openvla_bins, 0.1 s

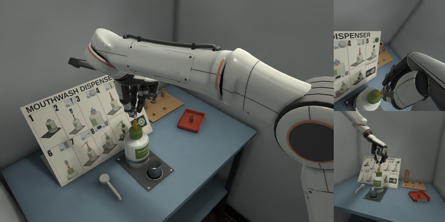R -108 -7 780, -3 78 62, 34 -57 74, 8, tips 21 51 176, 34 81 178, 8 79 177, -15 61 80, -31 59 72. Camera 733, 3 -79 -62

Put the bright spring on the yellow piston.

129 129 128 128 128 128 0 128 128 128 128 128 128 128 128 128 128 128 128 128 128 128
